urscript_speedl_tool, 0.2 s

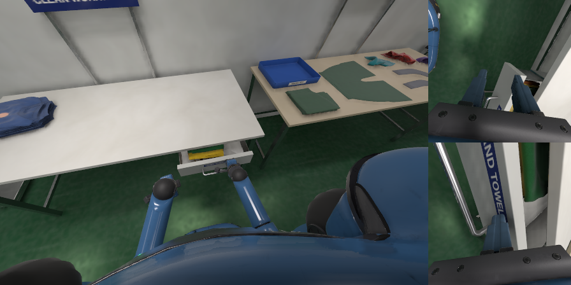R 84 824 424, -15 72 68, -15 -69 71, 0. L -205 723 250, -15 91 38, -34 -41 85, 45. Base. Head -12 55. Camera 1597, 0 82 57, 100 0 0

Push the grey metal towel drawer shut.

speedl(in_tool([0.000, 0.115, 0.107, -0.05, -0.01, -0.03]), a=5) # right
rq_move(254) # right
speedl(in_tool([0.000, 0.000, 0.000, 0.00, 0.00, 0.00]), a=5) # left
rq_move(134) # left
set_base([0.000, 0.000, 0.00])
set_head([0.00, 0.00])
